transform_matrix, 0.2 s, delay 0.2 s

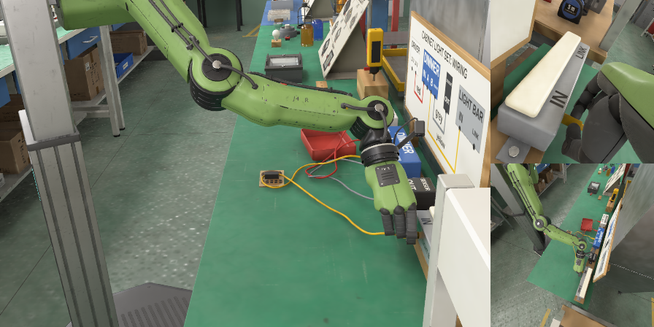R 385 -682 32, 13 -17 -98, -49 -87 8, 0, tips 16 36 105, 19 56 108, 7 45 62, -10 43 56. Base. Camera -168 -1278 553, 36 83 -42, 90 -42 -6
matrix: 0.864 -0.487 0.130 0.385 -0.465 -0.870 -0.166 -0.682 0.194 0.082 -0.978 0.032; gripper: 0.000; thumb: 0.016 0.036 0.105; index: 0.019 0.056 0.108; middle: 0.007 0.045 0.062; ring: -0.010 0.043 0.056
base: 0.000 0.000 0.000

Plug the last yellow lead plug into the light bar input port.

matrix: 0.861 -0.490 0.134 0.388 -0.469 -0.869 -0.158 -0.684 0.194 0.073 -0.978 0.033; thumb: 0.016 0.038 0.104; index: 0.019 0.054 0.107
base: 0.000 0.000 -0.001
